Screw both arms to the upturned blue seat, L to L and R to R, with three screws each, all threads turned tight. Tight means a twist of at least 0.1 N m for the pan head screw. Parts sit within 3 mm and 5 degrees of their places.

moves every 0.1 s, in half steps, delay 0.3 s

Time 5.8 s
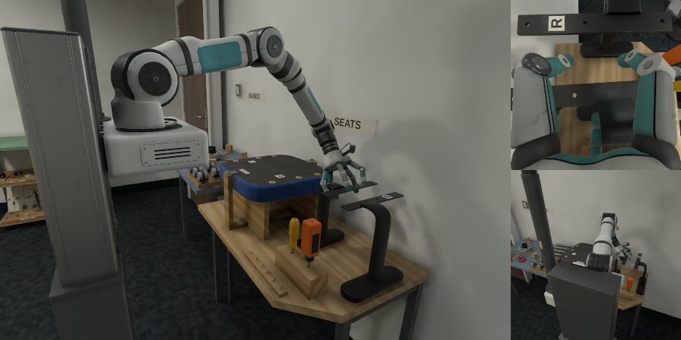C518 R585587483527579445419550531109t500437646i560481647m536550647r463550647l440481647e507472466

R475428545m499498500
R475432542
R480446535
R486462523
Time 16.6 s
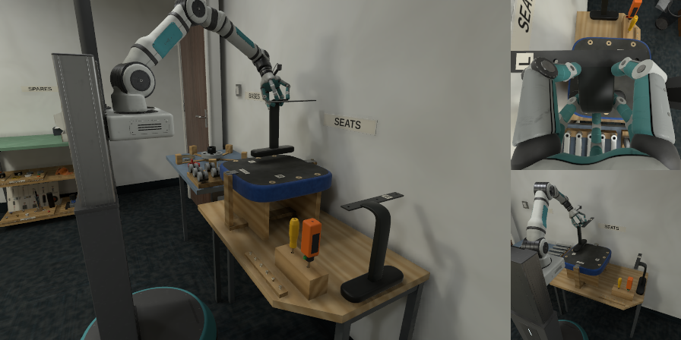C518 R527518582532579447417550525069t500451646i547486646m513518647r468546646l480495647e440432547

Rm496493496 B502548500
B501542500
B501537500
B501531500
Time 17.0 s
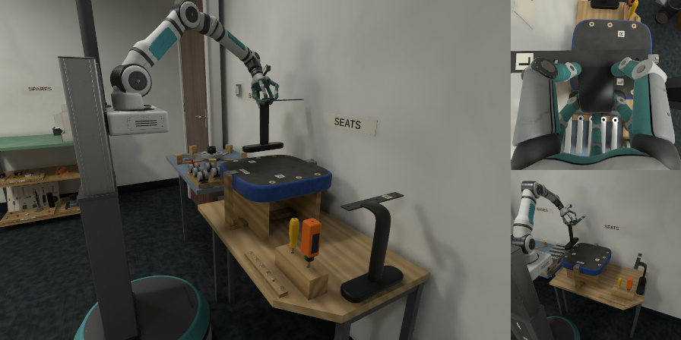C518 R517518604531579447417550525069t500451646i546486646m513518647r468546646l480495647e430432568

B501525500
B500518500
B500512500
Rr506492499
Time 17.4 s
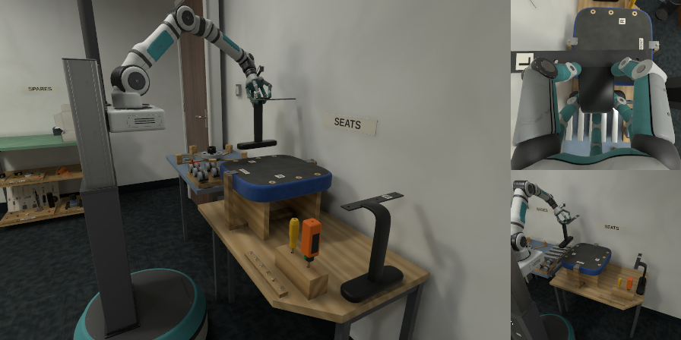C518 R509518620531579447417550525069t500451646i546486646m513518647r468546646l481495647e421432585

hold
hold
hold
hold
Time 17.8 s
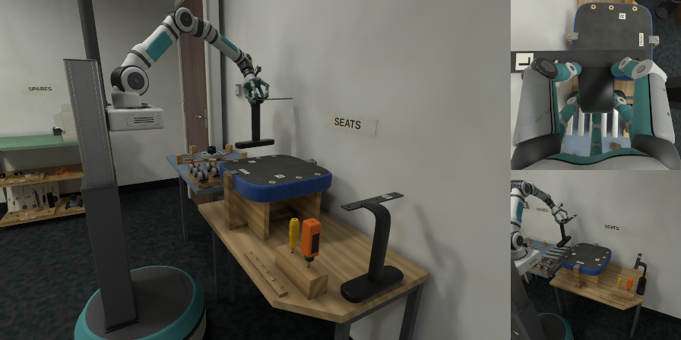C518 R507518624531579447417550525069t500451646i546486646m513518647r468546646l481495647e420432588

R490494495
R479494485500502500500
R463496472500504500500
R448500465501504502500
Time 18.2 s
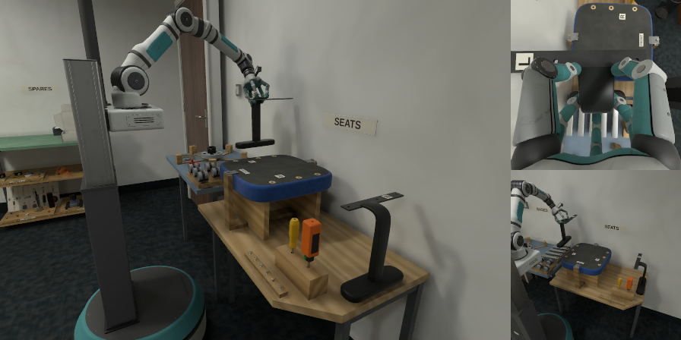C518 R507518623531579447417550525069t500451646i546486646m513518647r468546646l481495647e420432588

R443510461501504502500
R447524463501506502500
R459542470i492503498
R473558477
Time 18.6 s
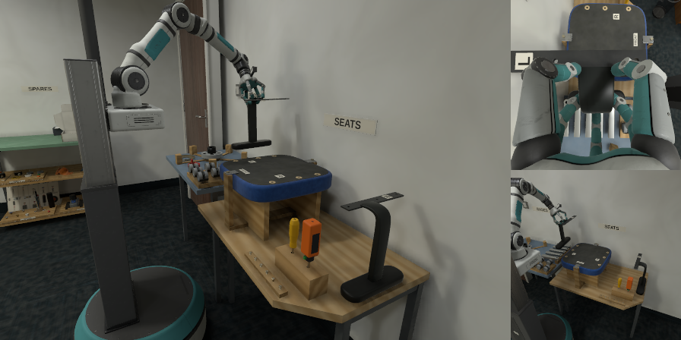C518 R499519618530579446418550527069t500451646i546486646m513518647r468546646l481495647e414426584

R489578483500502500500
R500594486i492503499
R505604485
R505604482m496494497
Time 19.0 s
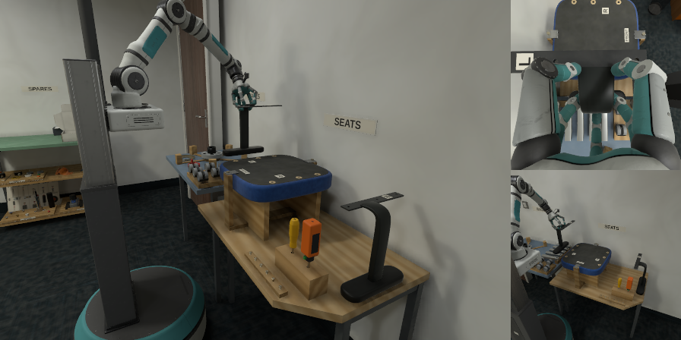C518 R491530612529579446418550529069t500451646i546486646m513518647r468546646l481495647e415427584

R507604478
R509600477
R507598478m495493496
R507594481
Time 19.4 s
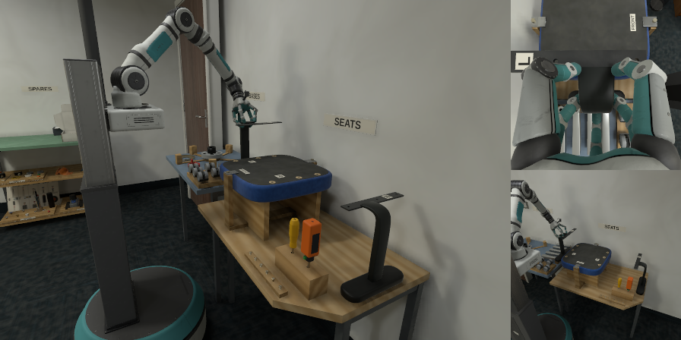C518 R492551610528579445418550529069t500451646i546487646m513518647r468546646l481495647e421434589

R504582488m496493496
R501566494
R498542497
R498522497
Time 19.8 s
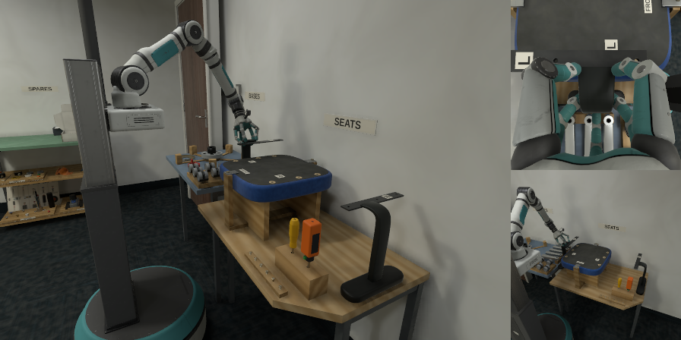C518 R494576605528578445418550529069t500452646i547487646m513519647r468546646l481495647e431448596

R499506498
hold
Rl509502495
hold
